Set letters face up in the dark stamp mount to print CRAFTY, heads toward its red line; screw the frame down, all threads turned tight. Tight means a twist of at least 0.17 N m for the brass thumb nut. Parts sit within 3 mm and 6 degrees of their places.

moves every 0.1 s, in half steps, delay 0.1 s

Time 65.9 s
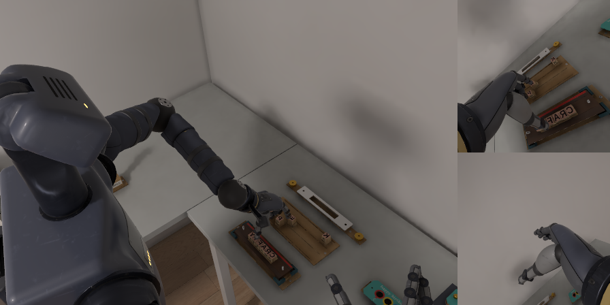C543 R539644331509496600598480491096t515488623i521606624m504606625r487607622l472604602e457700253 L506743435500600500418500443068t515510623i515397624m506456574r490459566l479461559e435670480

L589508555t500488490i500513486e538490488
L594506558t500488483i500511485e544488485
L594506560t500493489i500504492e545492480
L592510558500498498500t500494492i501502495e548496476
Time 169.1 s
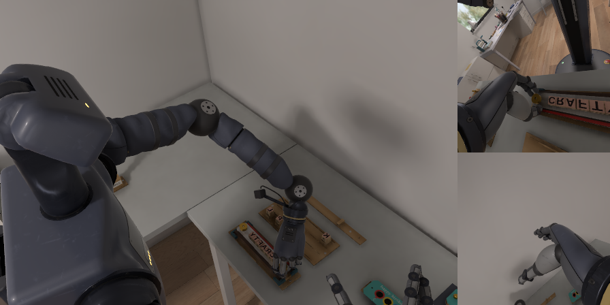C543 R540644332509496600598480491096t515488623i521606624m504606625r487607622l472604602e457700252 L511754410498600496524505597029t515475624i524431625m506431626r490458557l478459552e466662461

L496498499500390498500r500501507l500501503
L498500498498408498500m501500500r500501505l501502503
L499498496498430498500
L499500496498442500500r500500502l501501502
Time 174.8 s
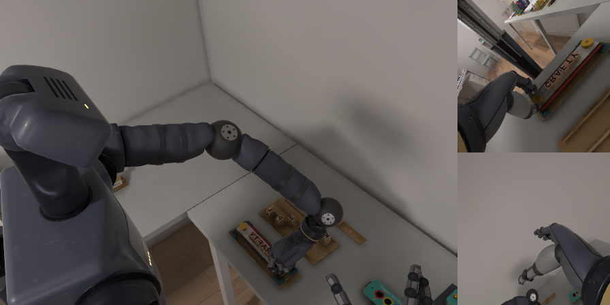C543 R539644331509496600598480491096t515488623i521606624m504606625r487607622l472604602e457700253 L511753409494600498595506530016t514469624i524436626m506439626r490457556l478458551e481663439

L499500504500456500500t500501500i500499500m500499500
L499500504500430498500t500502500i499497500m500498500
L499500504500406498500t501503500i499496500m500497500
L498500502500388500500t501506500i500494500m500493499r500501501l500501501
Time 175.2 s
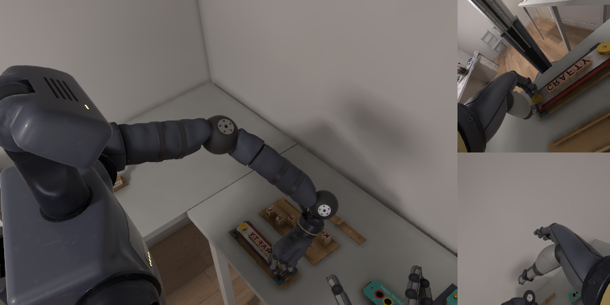C543 R540644331509496600598480491096t515488623i521606624m504606625r487607622l472604602e457700253 L511754409495600497582505557020t513471624i524435626m506437626r490457556l478458551e477663446

L498500500498382500500t501505500m500493499r500500503
L496498501498380500500i500498499r500501504l500502505
L496496499498382500500i500500499m500499500r500503505l501501504
L498496498498386500500r500502506l501502504
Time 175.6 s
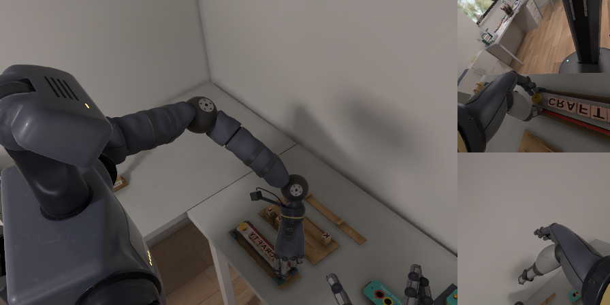C543 R540644332509496600598480491096t515488623i521606624m504606625r487607622l472604602e457700253 L511754410499600496515504599032t514476624i524429626m506429626r490457559l478460553e463661466

L497496495498398500500r500500504l501501503
L492498491496410501500t505499500r500499503
L490498490496418501500t508499500r500500502l500500502e554420466
L489498494496428501500t513498501e540452469
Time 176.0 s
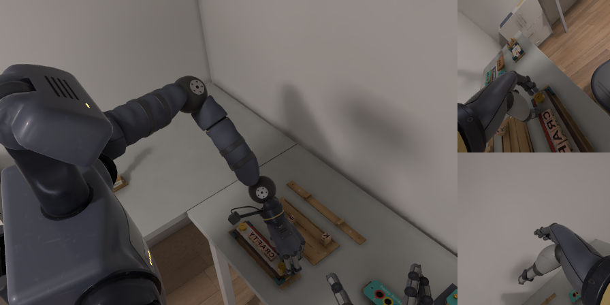C543 R540644332509497600598480491096t515488623i521606624m504606625r487607622l472604602e457700253 L512754410503600496445505583033t506478624i524430625m506430626r490459564l479461558e461648471

L485502497498440502500t517497501l500500501e521484481
L480504494499446504500t519497501e510504490
L479506490497448505500t520498501e502516498
L481506486497440505500t522500502e487544507
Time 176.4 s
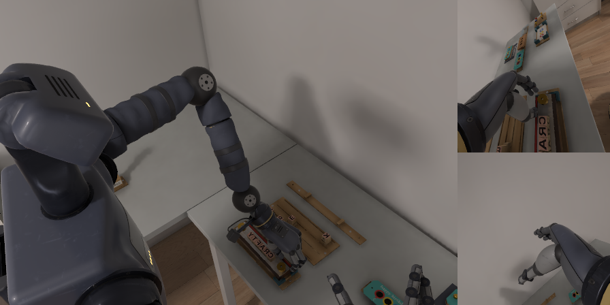C543 R540644332509497600598480491096t515488623i521606624m504606625r487607622l472604602e457700253 L513753411506600498414506551029t503474622i524430625m506430626r490459565l479461559e467642466

L482506481495414503500t524502502e465588518
L485506487498390502500t517504501e451632510
L492502500500382502500t505500500e472624481
L491504506501384504500t493501500e502596453
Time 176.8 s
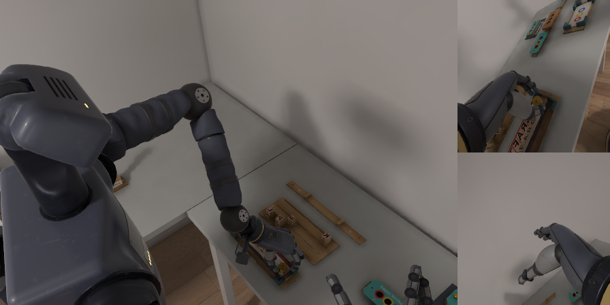C543 R540644331509496600598480491096t515488623i521606624m504606625r487607622l472604602e457700253 L511753409506600499400506506030t523475624i524430625m506430626r490459566l479461559e461658468

L496502501500398502500t490501500e519570443
L495500497500420500500t491500500
L495500497502452500500
L494500501502478502500t498500500
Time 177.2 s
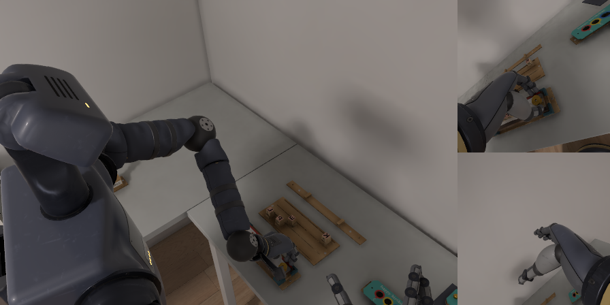C543 R540644331509496600598480491096t515488623i521606624m504606625r487607622l472604602e457700253 L511754409504600503428505430031t517476624i524430625m506430626r490459566l479461559e462674458

L496500503500492500500
L498500502
L500500500500500500500
hold
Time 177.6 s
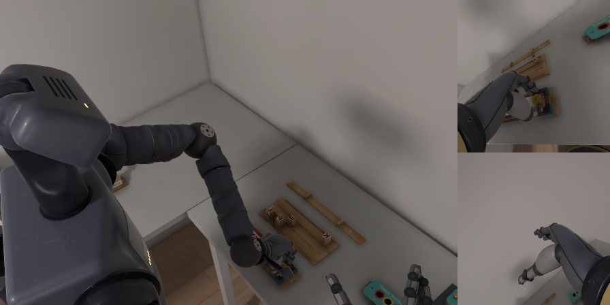C543 R539644332509497600598480491096t515488623i521606624m504606625r487607622l472604602e457700253 L510754409503600503436505423031t515476624i524430625m506430626r490459566l479461559e463676456

Lt500495500i500504500m500506500
hold
Lt500495500i500504500m500506500
Lt500496500i500504500m500506500
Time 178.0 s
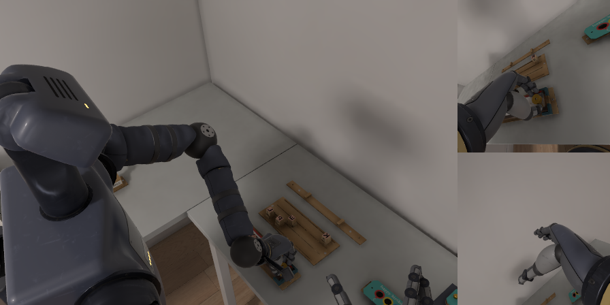C543 R540644331509496600598480491096t515488623i521606624m504606625r487607622l472604602e457700253 L510754409503600504436505424026t515474624i524432625m506433626r490459566l479461559e463676456

Lt500501500i500504500m500506500
Li500505500m500501499
Li500505500m500500499
Lt500498500i500501500m500503499
Lt500493499i499502499m500506499
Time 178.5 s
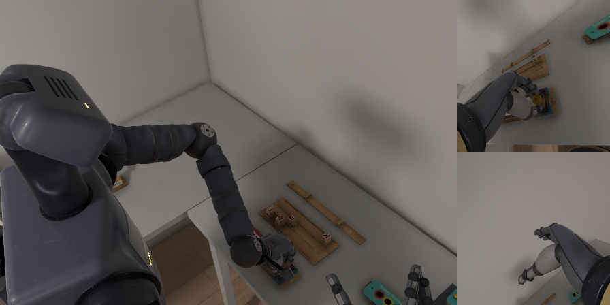C543 R540644332509496600598480491096t515488623i521606624m504606625r487607622l472604602e457700253 L510754409503600504436505424020t515473625i524437626m506438626r490459566l479461559e463676456

Lt500492498m500506498r500500497l501499498
L498500500500508500500t500492498i499503499m500506498
L498500500500532500500t500492498i500504499r500500497l501499497e496476521
L498500500500560500500r500500497
L498500502500586500500l500500498e483444553
